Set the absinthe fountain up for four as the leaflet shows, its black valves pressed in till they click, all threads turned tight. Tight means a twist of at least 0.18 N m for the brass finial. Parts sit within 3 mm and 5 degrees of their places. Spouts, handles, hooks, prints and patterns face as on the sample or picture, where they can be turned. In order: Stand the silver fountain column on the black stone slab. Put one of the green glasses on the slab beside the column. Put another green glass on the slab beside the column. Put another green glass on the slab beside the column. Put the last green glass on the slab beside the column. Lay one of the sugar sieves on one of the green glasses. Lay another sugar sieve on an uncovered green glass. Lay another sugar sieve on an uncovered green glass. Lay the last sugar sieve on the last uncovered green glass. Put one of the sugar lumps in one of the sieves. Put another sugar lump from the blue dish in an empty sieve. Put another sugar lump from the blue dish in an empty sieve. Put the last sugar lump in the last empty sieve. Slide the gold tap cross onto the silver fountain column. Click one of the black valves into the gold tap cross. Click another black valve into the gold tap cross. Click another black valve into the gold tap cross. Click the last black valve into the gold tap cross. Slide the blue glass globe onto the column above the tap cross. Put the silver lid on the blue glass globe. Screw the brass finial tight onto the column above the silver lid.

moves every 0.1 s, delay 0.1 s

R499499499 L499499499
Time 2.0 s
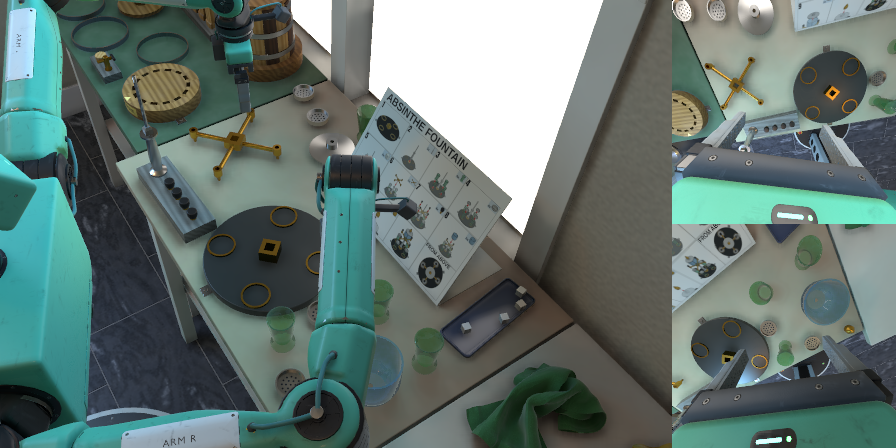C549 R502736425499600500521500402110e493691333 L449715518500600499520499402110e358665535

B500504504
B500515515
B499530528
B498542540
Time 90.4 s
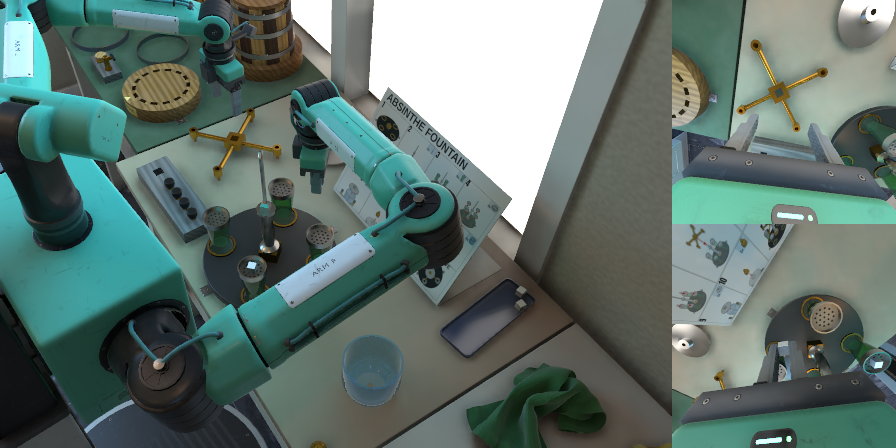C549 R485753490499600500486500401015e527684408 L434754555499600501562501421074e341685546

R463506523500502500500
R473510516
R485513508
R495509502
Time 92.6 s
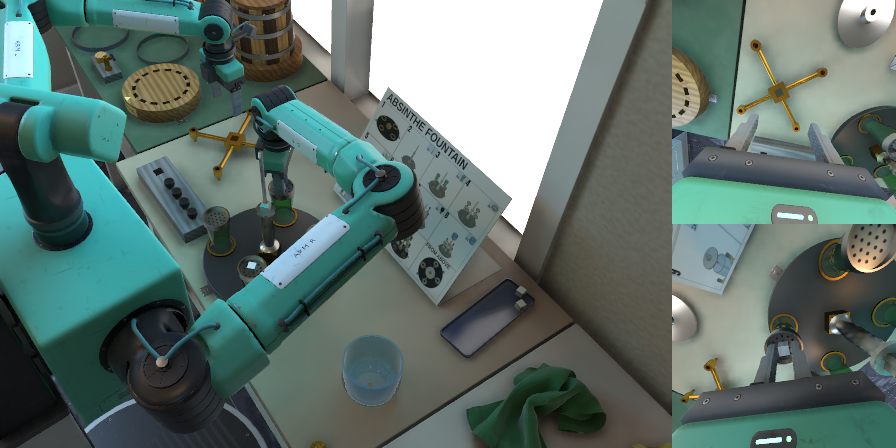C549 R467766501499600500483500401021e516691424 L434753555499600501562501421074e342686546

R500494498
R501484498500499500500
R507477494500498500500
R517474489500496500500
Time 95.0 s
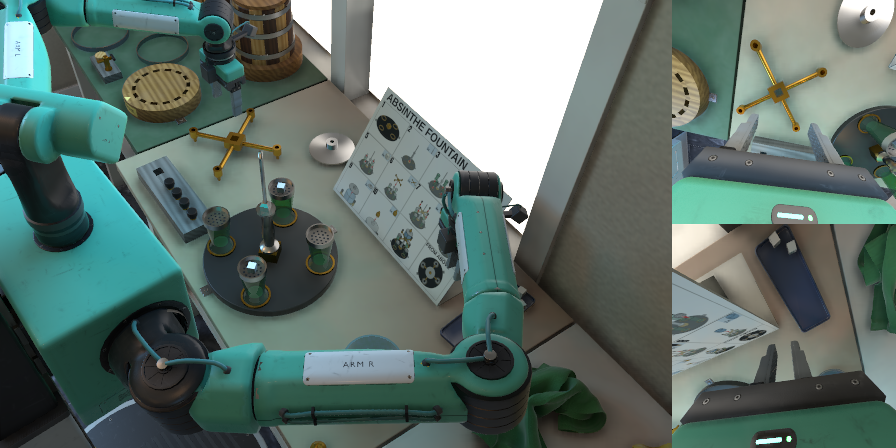C549 R553761443499600500533500406021e544694349 L435753555499600501562501421074e341686546

R544509474500493500500
R546510478500493500500
R545513489500493499500
R540517507500493499500
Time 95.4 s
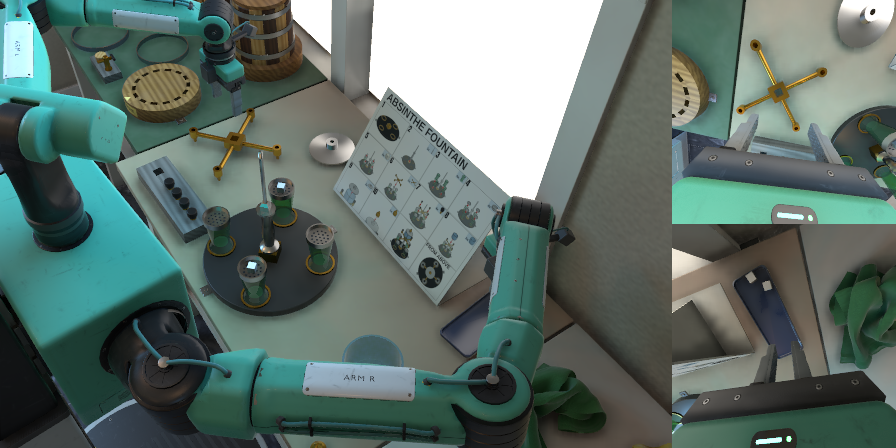C549 R573765431499600500544501410021e544698344 L435753555499600501562501421074e341686546

R531520522500495499500
R521520533500497499500
R511519531e500511544
R504519520e498509531 Le502502501
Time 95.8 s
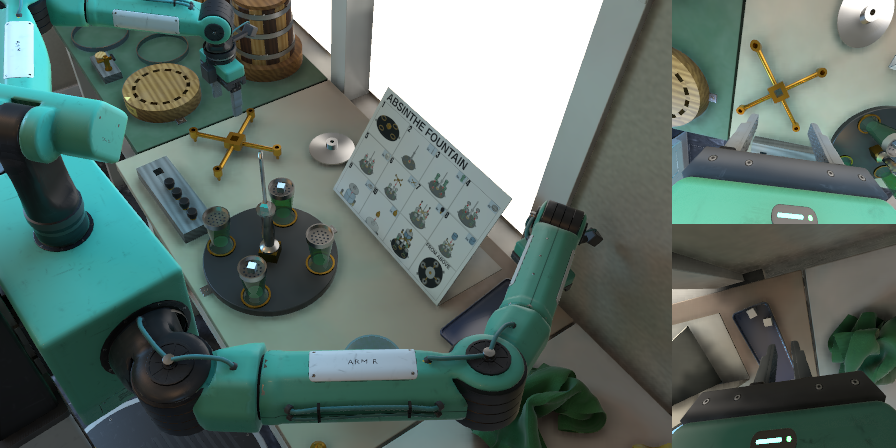C549 R591774438499600500551501414021e545703358 L435753555499600501562501421074e341686546

R501515509
hold
hold
hold
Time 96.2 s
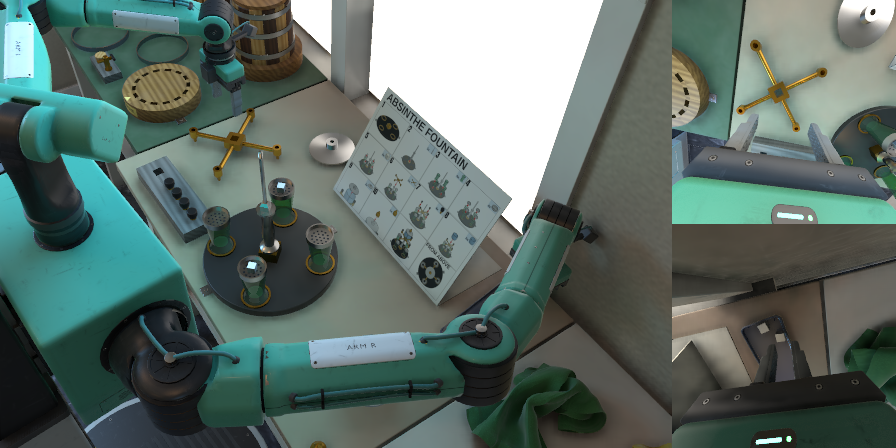C549 R592781444499600500552500414021e545706365 L435754555499600501562501421074e341686546

hold
R499506502500500500507
R498514504
R498519503500501500500
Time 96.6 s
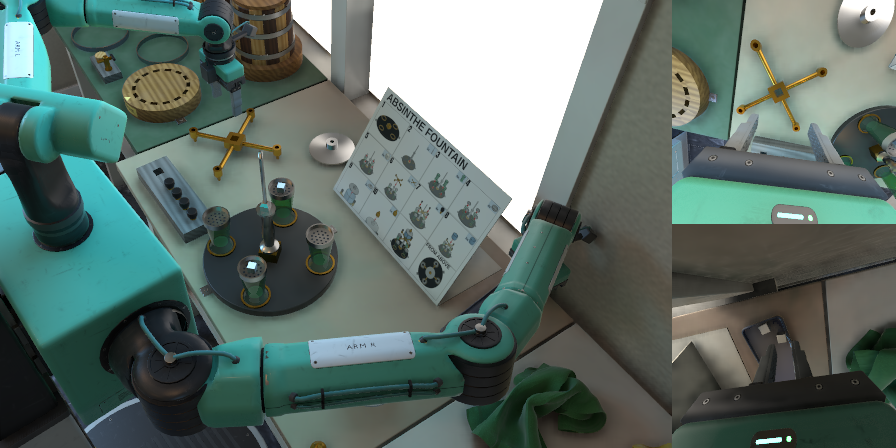C549 R592782444499600500552500414022e545707366 L434753555499600501562501421074e341686546

R499521500
R499517499500501500500
R499512499
R499505499
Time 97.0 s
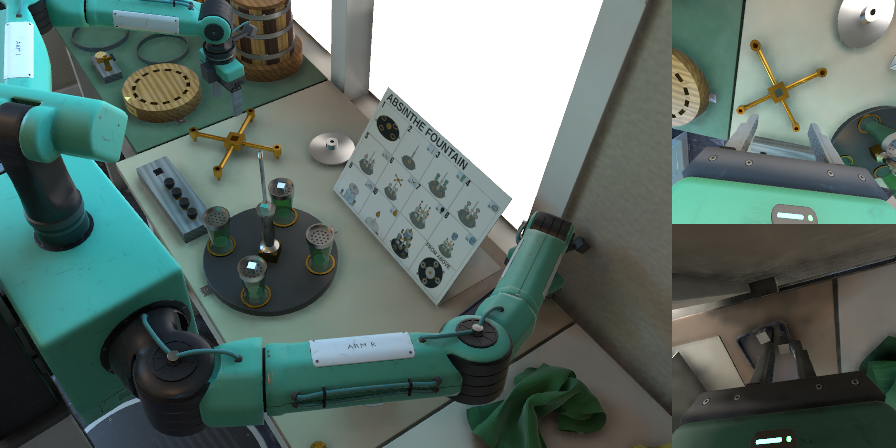C549 R591790445499600499551500414028e544711368 L435753555499600501562501421074e341686546

hold
hold
R500499499500500500484
hold
hold
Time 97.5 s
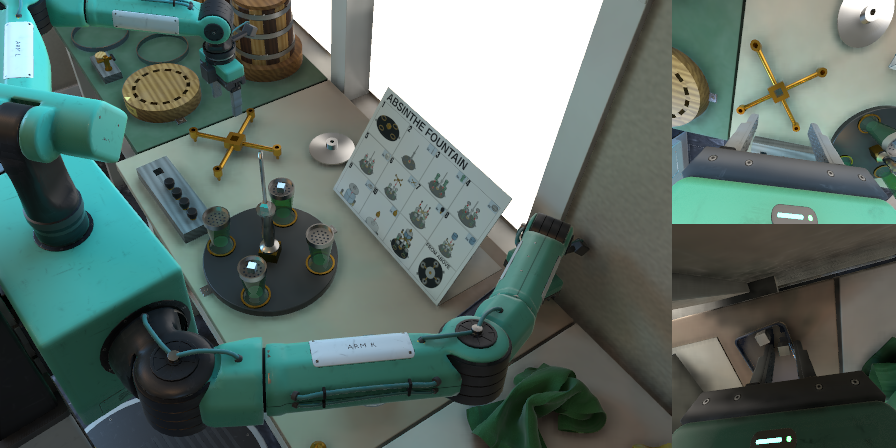C549 R591792445499600499550500414022e544712369 L435753555499600501562501421074e341686546

hold
R499498499
R498489498500499500500
R498479496500497500500
R495472486501494500500
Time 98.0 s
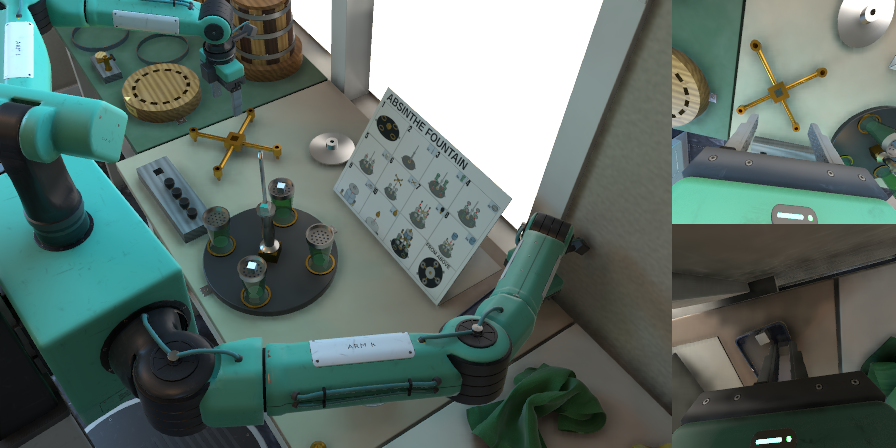C549 R591790445499600499551500414015e544711368 L435753555499600501562501421074e341686546

R489470475500492500500
R481471469500491500500
R472475471500490500500
R462479483500490500500
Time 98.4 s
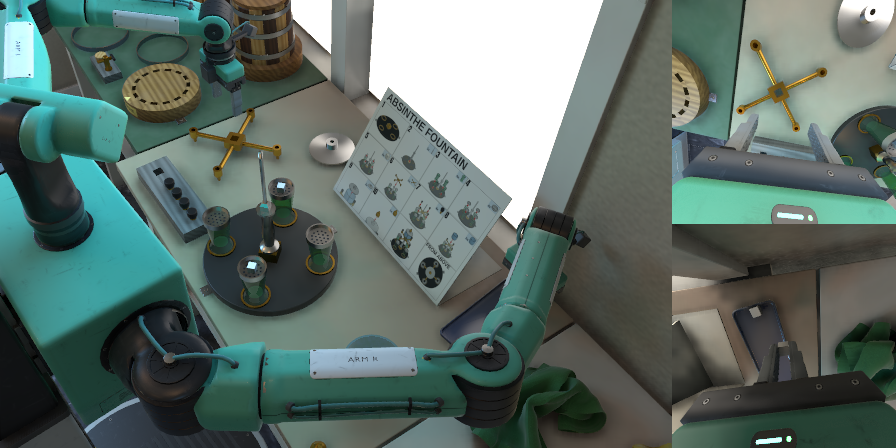C549 R587778436500600500560500420015e545704355 L435753555499600501562501421074e341686546

R454482498500490501500e498489484
R451486509500490501500e499491496
R451488514500489501500e500492505
R451490516499489500500
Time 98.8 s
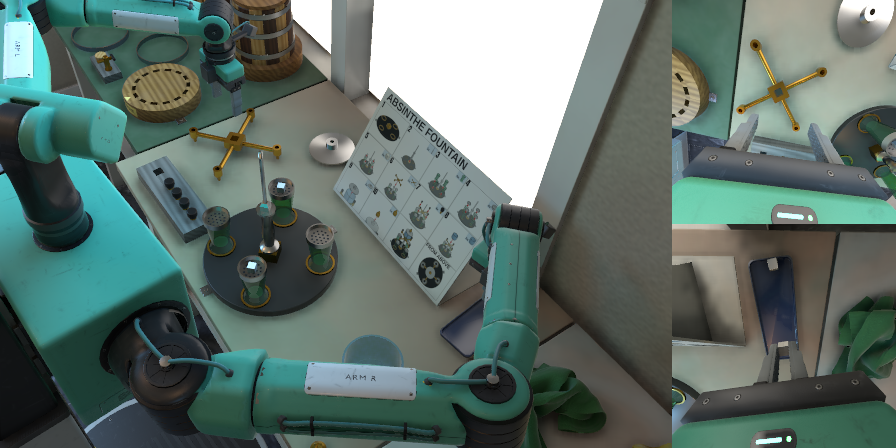C549 R571771433500600500571500429015e544699345 L435753554499600501562501421074e341686546

R452490518500490500500
R452490519500490501500
R452491520500490501500
R453491520500490500500
